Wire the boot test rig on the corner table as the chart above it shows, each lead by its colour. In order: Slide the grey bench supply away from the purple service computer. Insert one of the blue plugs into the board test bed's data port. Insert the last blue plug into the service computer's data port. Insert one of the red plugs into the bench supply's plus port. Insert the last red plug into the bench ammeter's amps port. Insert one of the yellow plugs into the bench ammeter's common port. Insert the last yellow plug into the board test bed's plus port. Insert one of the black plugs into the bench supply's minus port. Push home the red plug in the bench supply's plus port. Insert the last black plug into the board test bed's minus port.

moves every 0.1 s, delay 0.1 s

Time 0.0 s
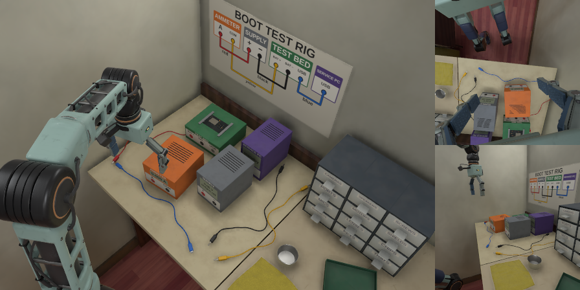C550 R449713410500600499408500539138e435622327

hold
B504503500
B513509500
B524517500
B534524500
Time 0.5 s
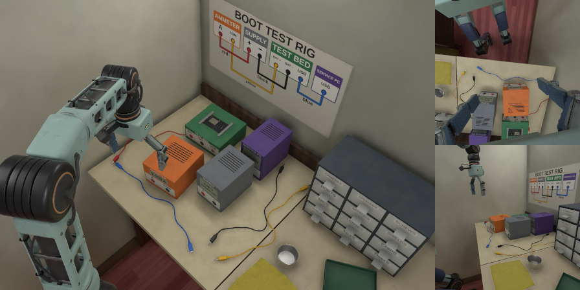C550 R448713417500600499408500539138e433622333

B539528500
B540528500
B536525500
B527519500
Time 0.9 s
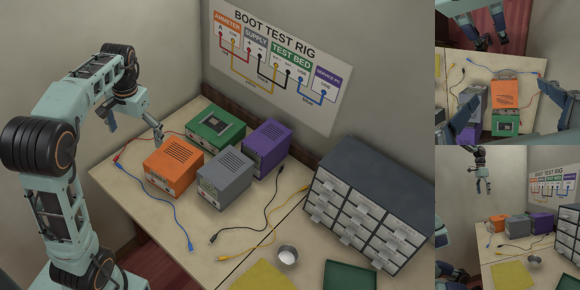C550 R443713437500600499408500539138e429622353

B516512500
hold
hold
hold
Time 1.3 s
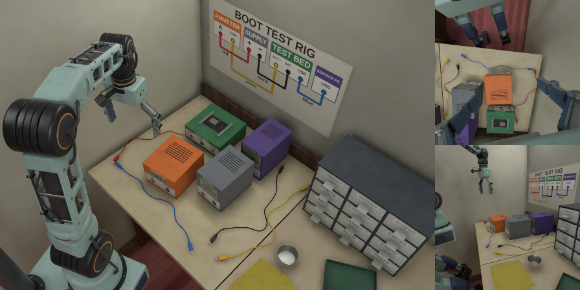C550 R442713442500600499408500539138e428622359

hold
hold
hold
R509505500500501500495
R520510499500503500500
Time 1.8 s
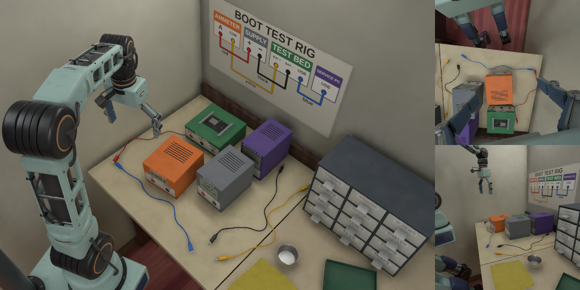C550 R442713442500600499408500539138e428622359

R530516499500505500500
R537519499500506500500
R543522499500507500500
R545523498500507500500
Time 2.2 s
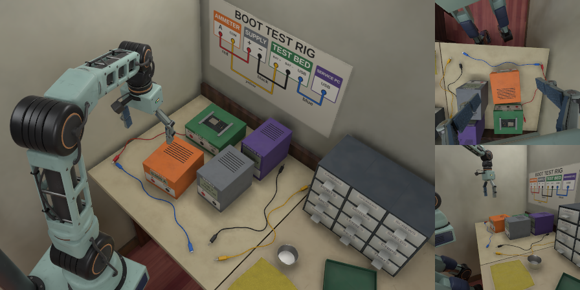C550 R456721441499600499411500546133e432623363

R545523498500507499500
R544523499500507499500
R544523499501507499500
R545523498501507499500
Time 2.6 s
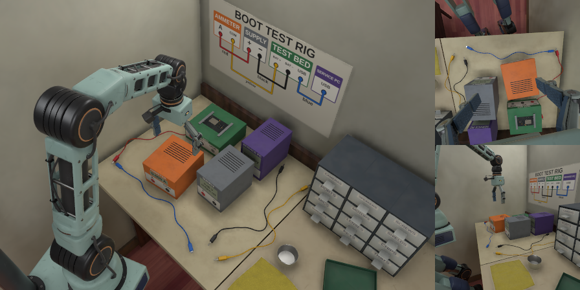C550 R476731440499600499417500556133e440626371

R545523498500507500500
R545523499500507500500
R541522499500507499500
R537520498501506499500
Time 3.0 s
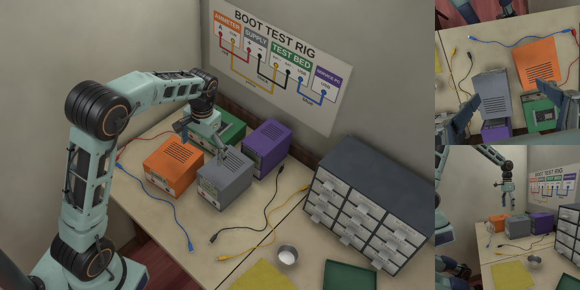C550 R496741440499600499423500564133e450632380

R530516498501505499500
R524512499500504499500
R517509500500503499500
R511506500
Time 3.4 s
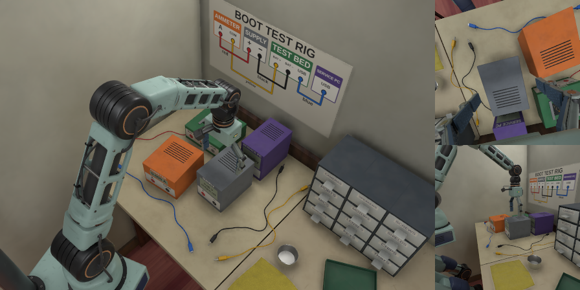C550 R508748439499600499428500569133e457636384

R506503500
hold
R500500500
hold
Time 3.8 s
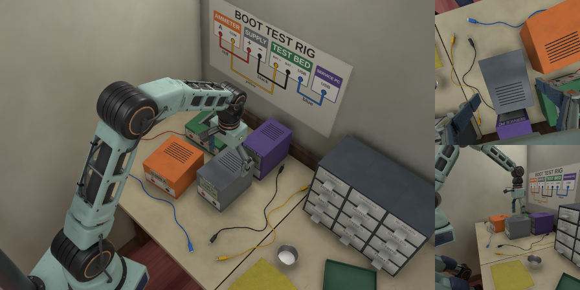C550 R510749439499600499429500570133e457636384

hold
hold
R498510500
R498520500
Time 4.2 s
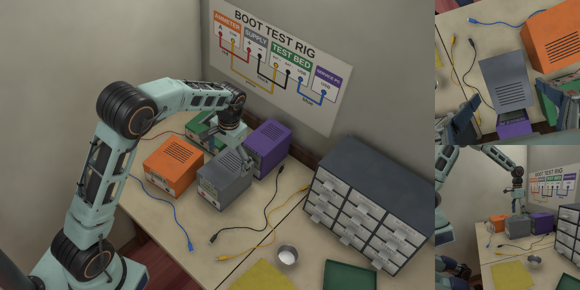C550 R510751439500600499429500570133e458637384

R499526500
R499526500
R499526500
R500523500
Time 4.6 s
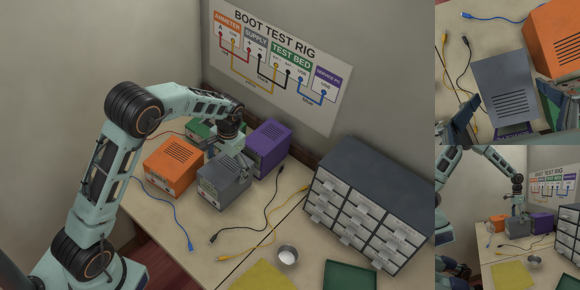C550 R509762439500600499429500570133e461640388

R500515500
R500508500
hold
hold
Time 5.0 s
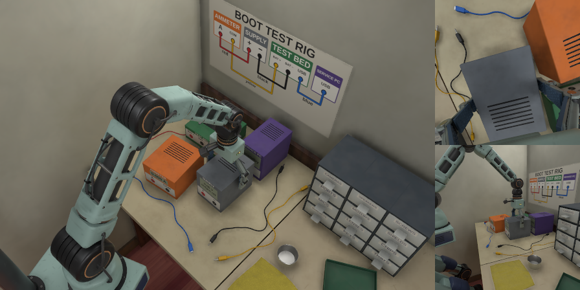C550 R509767439500600499429500570133e462642390

R501499500500501500460
R500500500500501500460
R500500500500500500460
R500500500500500500460
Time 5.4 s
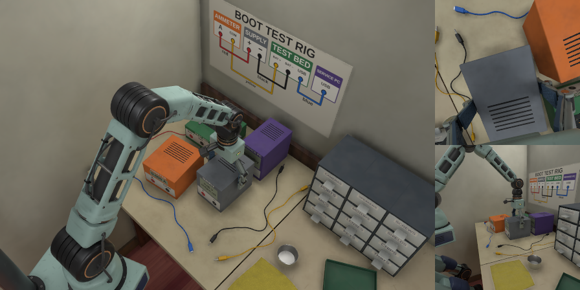C550 R509767439499600499429500571118e462642390

R500500500500500500460
R500500500500500500490
R500500500500500500490
R500500500500500500490
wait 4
R496500495
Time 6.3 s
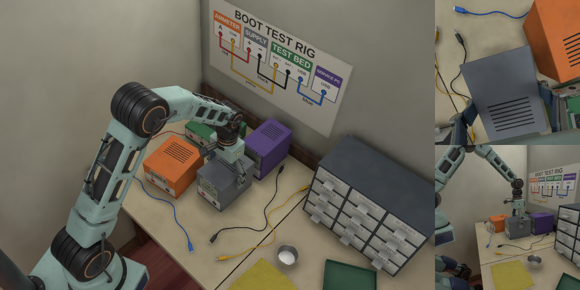C550 R510767439500600499429500571114e462642390

R491500490
R485500484
R480500480
R479499479
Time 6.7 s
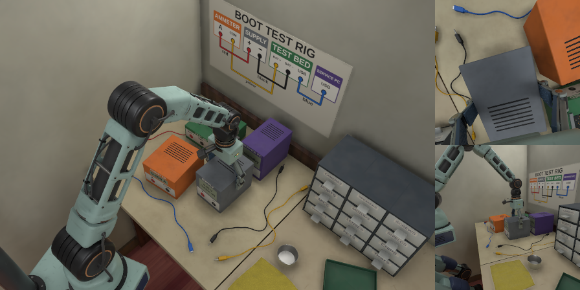C550 R507767437501600501429500570114e459639387

R481499480
R487498487
hold
hold
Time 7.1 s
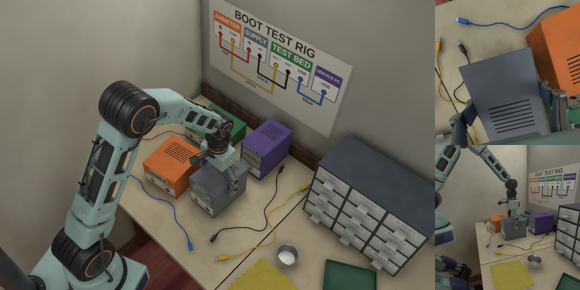C550 R503767432501600501429500570114e458637385

hold
R499498499
R500498500499500501519
R501498501
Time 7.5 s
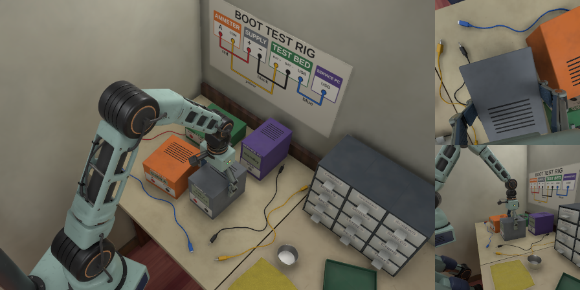C550 R502767432500600500429500570114e458637385

hold
hold
hold
hold
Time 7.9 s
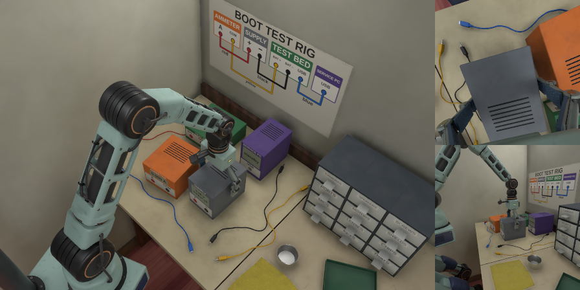C550 R503767432499600499429500570133e458637385

R500493500
R500483500
R500471500
R500463500
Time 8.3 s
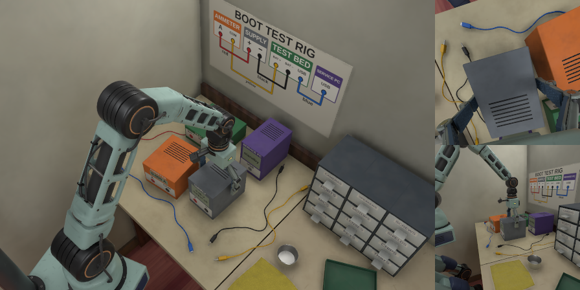C550 R503762432499600500429500570133e456635382

R500465500
R500473500
R500486500
hold
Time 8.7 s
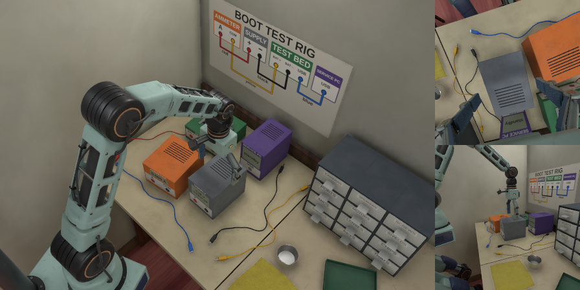C550 R503748432499600500429500570133e452631378

hold
hold
hold
R489498500500496500460
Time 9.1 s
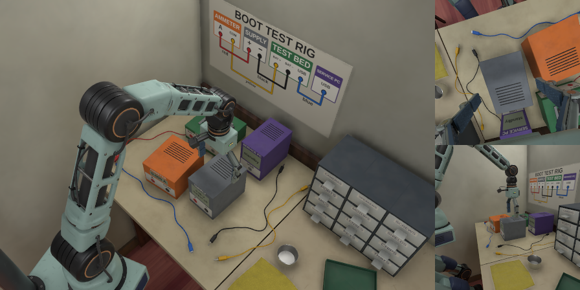C550 R503748432499600499429500570133e452632378

R477496501500492500460
R466496502500488499460
R457498501500485500460
R451499501500483500460
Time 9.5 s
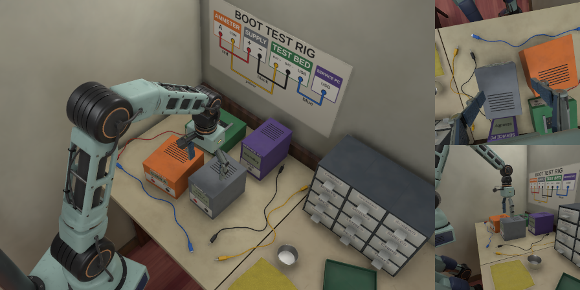C550 R489747432500600500418500557101e445628374

R451501502500482500460
R451504502499482501460
R451506503499482501460
R453508503500482500470
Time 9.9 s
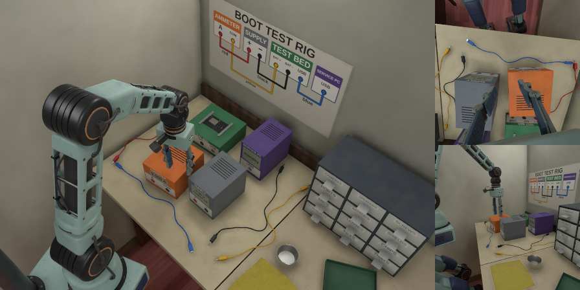C550 R467748434500600499405500533043e438626370

R454510503500482500500
R456511503500482501500
R457511504500482501500
R458511506500482501500
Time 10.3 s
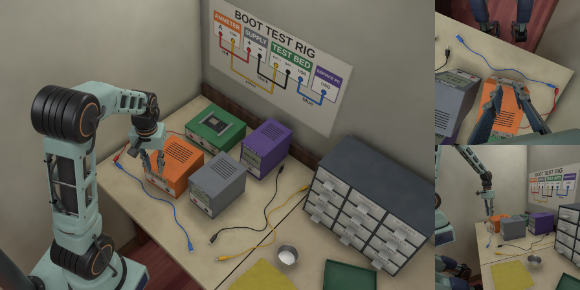C550 R448753435501600499400501505028e434625371

R460512508500482501500
R465513511500482501500
R469514514500481501500
R473515518500482501500
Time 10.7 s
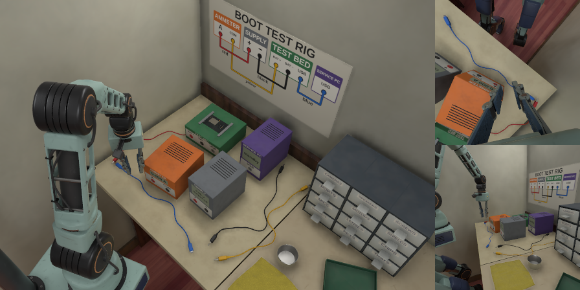C550 R433758439500600499402500481028e433626375

R477515521500482500500
R479516524501482500500
R481516525501482501500
R482516526500482501500
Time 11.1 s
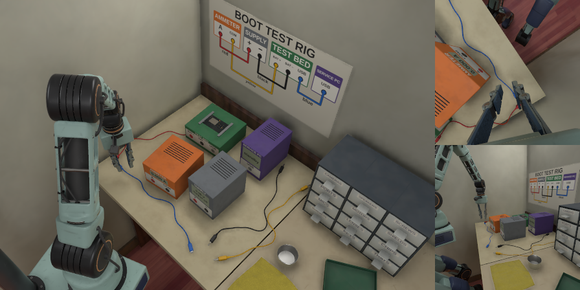C550 R423765450500600499413500451028e433633390

R482516526500482500500
R484516524501484500500
R487513520501486500500
R490510514501490500500
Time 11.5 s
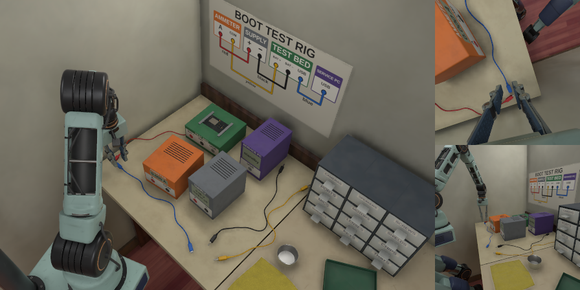C550 R416772461500600498427499431028e433641401

R494507509501494500500
R497503505501497501500
hold
R500500500500500500500
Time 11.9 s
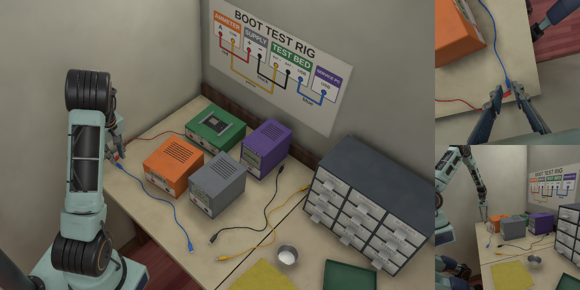C550 R414774463500600499432499427028e433643404

hold
hold
R501510499
R501520498
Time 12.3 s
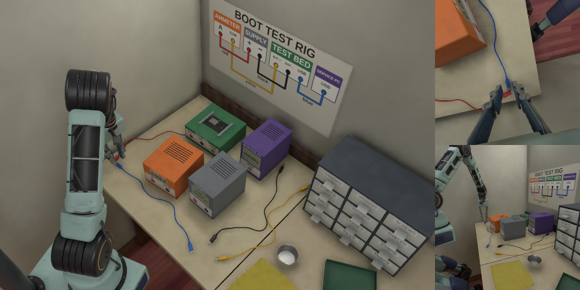C550 R414776463500600499432499427028e433643405

R500522499
R500518499
R500514499
R500510500
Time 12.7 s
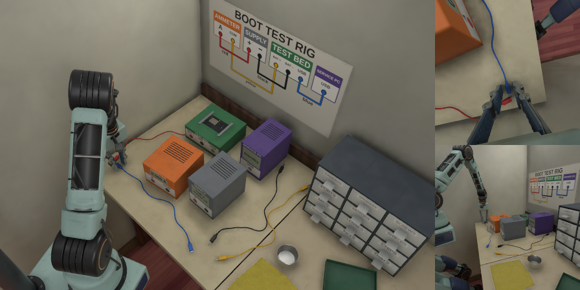C550 R414784463500600499432499427028e433647409

R500506500
R500506500
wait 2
R500504500500500500490
R500503500500500500490
R500503500500500500490
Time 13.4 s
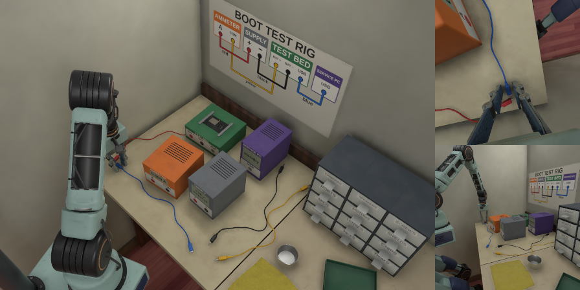C550 R414784463500600499432500427026e432647409

R501502500500500500478
hold
hold
hold
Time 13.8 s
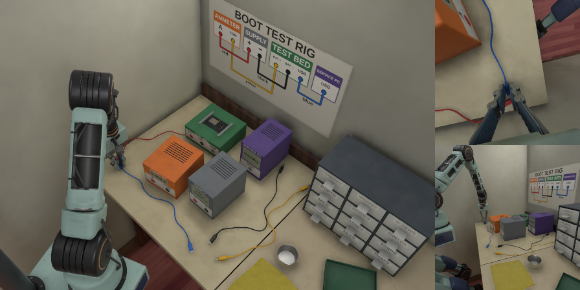C550 R414784463500600499432500427012e432647409

hold
R502491498
R504480495500502500500
R510472486500506500500
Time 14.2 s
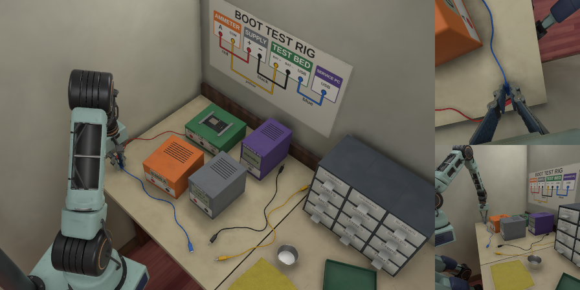C550 R415780462500600499431500428011e433645406

R518471477499509500500
R525475468499513500500
R529481463499515500500
R531486461499516500500
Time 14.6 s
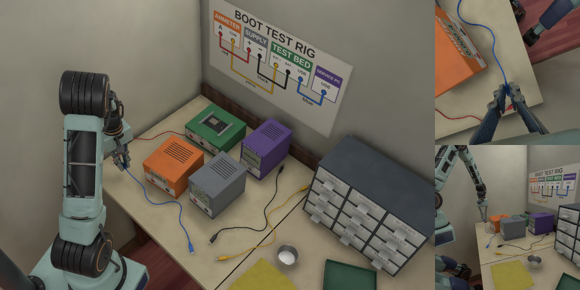C550 R425769448500600499419500442011e435634391

R533490462499517500500
R537491463499518500500
R539490466500518500500
R540486472499518500500
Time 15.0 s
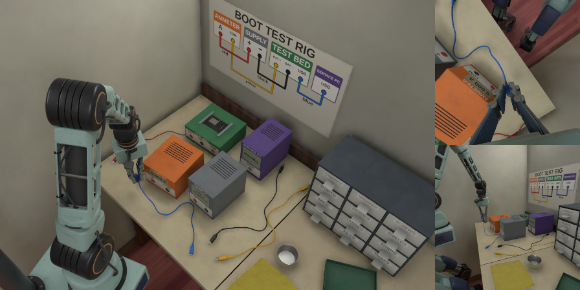C550 R441765432499600500406499466011e436627376

R541482477499518499500
R542479483499518499500
R542477489499518500500
R541477500499518500500
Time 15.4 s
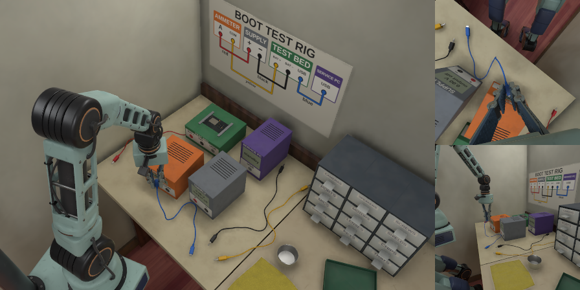C550 R459756424499600499400499493011e436624366

R539479510500518499500
R537482523500518499500
R535487533500518499500
R533494539499517499500
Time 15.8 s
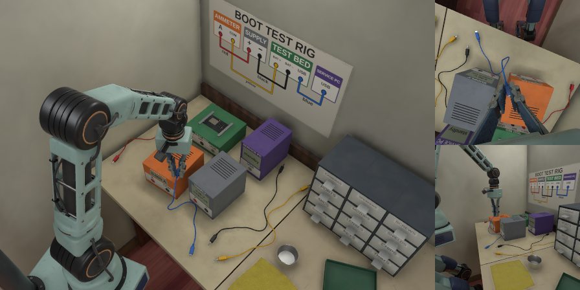C550 R473748431499600499402499518011e439625368

R531500541500517500500
R527505544501517500500
R524508545501517499500
R519510543501516499500
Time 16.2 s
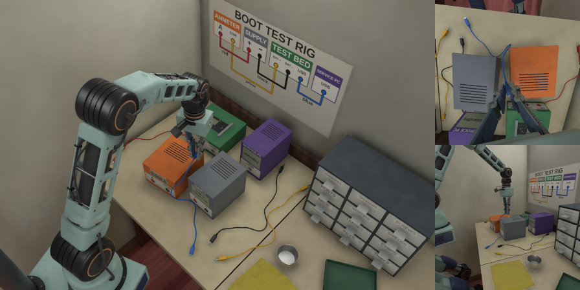C550 R488749452499600498411500546011e451635387

R513512539501515499500
R509511533501513499500
R506510528501510499500
R505507520501507499500
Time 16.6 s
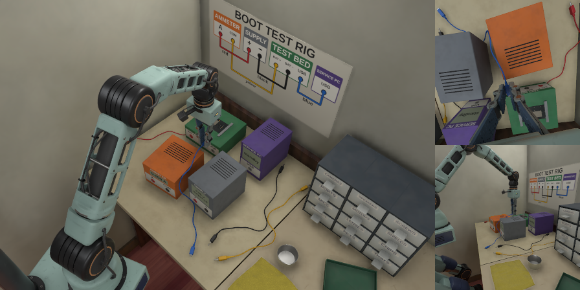C550 R493754467499600498422501562011e455645399

R503504513501504500500
R502502506501502500500
hold
hold
